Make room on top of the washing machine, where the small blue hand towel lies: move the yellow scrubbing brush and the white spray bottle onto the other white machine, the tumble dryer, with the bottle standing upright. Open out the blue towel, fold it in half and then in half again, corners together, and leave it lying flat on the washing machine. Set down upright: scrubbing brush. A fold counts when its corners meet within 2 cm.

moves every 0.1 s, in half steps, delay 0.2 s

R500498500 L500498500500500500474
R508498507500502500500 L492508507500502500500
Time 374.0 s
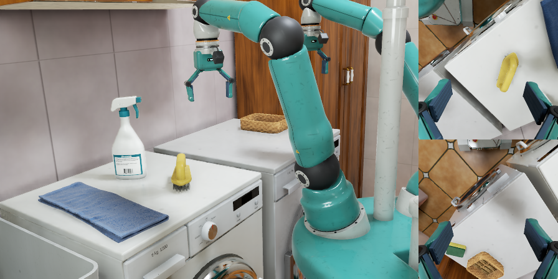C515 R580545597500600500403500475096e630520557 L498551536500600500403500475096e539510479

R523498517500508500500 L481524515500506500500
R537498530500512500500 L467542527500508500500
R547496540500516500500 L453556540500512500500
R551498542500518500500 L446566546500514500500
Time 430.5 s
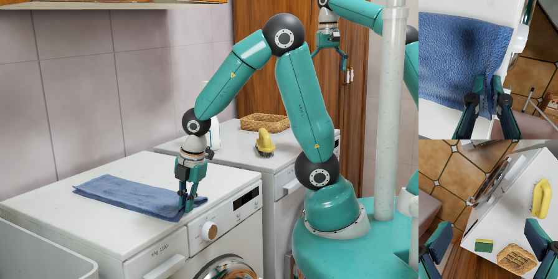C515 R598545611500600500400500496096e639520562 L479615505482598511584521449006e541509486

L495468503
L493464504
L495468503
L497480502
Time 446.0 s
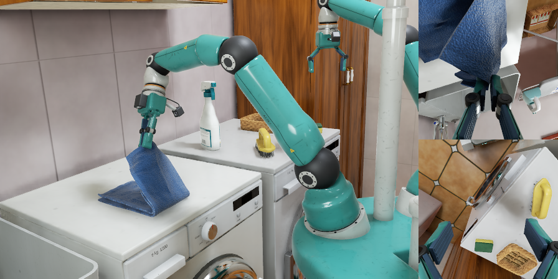C515 R598545611500600500400500496096e640520562 L449578526482585450565472429006e512524510

L445560540495500507500
L454558533497500506500
L465552524497502504500
L475546516497502504500
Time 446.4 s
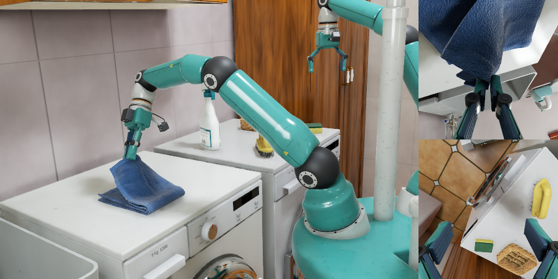C515 R598545611500600500400500496096e640520562 L436591536478582447566472430006e503536521

L480542513499500503500
L484542511
L485542511
L486538508
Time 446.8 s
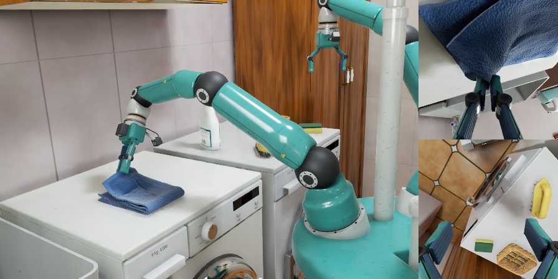C515 R598545611500600500400500496096e639520562 L431602540477581446567472431006e498544526

L488532507
L493518504
hold
hold
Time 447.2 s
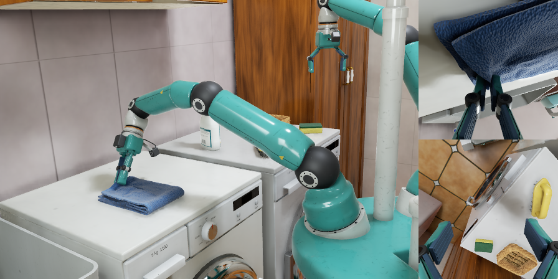C515 R598545611500600500400500496096e639520562 L428610542477581446567472431006e496550528

hold
hold
hold
L500494500500498500514
L498492501500498500528
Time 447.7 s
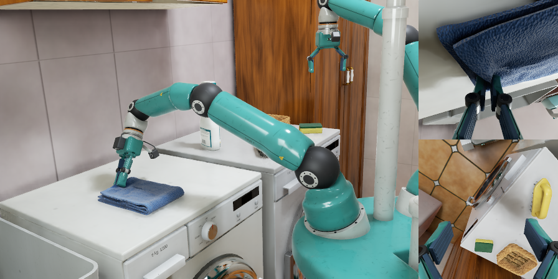C515 R598545611500600500400500496096e639520562 L428610542477581446567473431006e496550528

L496492505
L491490509500500500531
L488488511
L488486511500500500521
